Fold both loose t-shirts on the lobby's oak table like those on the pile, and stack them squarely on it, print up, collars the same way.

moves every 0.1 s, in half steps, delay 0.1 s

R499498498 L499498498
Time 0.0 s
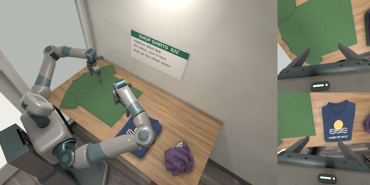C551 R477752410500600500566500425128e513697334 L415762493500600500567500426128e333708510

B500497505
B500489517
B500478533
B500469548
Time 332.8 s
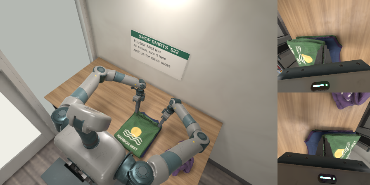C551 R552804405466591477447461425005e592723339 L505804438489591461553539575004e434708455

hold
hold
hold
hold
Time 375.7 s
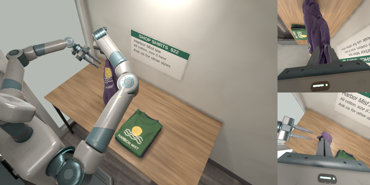C551 R451686479501589546597510479003e490647374 L429719492576561480525500597036e308677455

hold
hold
hold
hold
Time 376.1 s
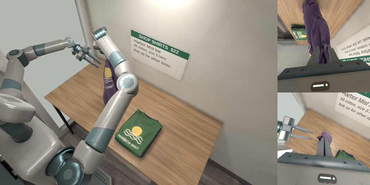C551 R451686479501589546597509479003e490647374 L429720492576561480525500597036e309677455

hold
hold
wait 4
L497498493500498500500
L495500487500494500500
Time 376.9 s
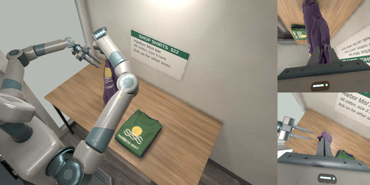C551 R451686479501589546597509479003e490647374 L429720492576561480525500597036e308677455

L488502481501486497500
L482506475500480496500e455496483
L475508467500474496500
L473510461500470494500
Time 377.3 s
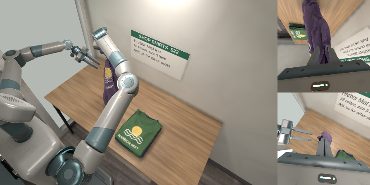C551 R451686479501589546597510479003e490647374 L427721490578560486518500598036e304677453

L471514457500468494500
L473514457500466494500
L474514459500466494500
L479514461500468494500
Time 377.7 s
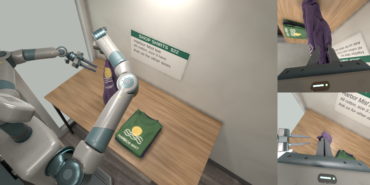C551 R451686479501589546597509479003e491647374 L423723484581558501499499600036e292676448

L484514463500468494500
L490516463500470494500
L499518462500472494500
L506518459500474496500
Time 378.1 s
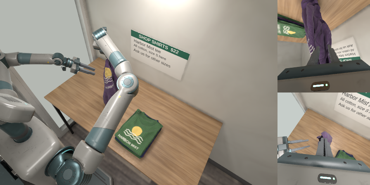C551 R451686479501589546597510479003e490647374 L420726480582556514484499599036e285674443

L512520459500474496500
L517522455500470496500
L521524454502468495500
L525522454502466493500
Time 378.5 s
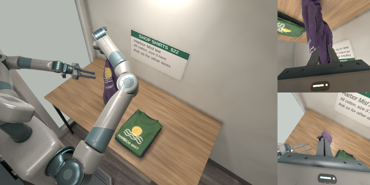C551 R451686479501589546597509479003e490647375 L421731473579554528467500594036e285678443

L526520456503468492500
L527518458502470493500
L523514464502476495500
L519510471502482495500
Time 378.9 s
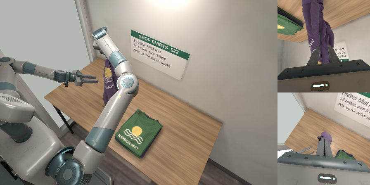C551 R451686479501589546597509479003e490647375 L425735466575552542452500587036e291686446

L513506478501486497500
L508502486501492497500
hold
hold
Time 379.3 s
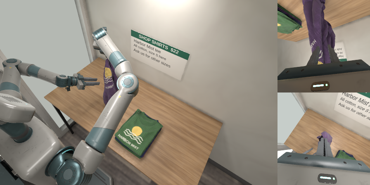C551 R451686479501589546597510479003e490647375 L428736463573550547445500584036e296691449

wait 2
L500498496
L501498497
L505500507
L509500518500500500504
L516500530
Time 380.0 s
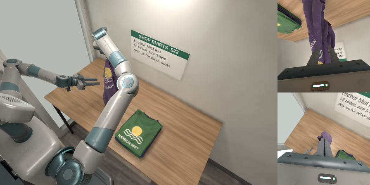C551 R451686479501589546597509479003e490647375 L428736464573550548445500584036e297691449

L520502537e521492509
L525506533
L530512529
L534516521
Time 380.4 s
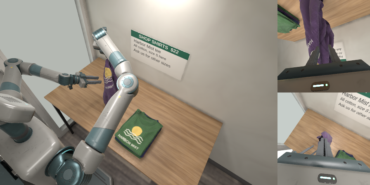C551 R451686479501589546597509479003e490647375 L430737469572550547445500584040e299691450

L534522517
L533520513
L530518512
L530516510
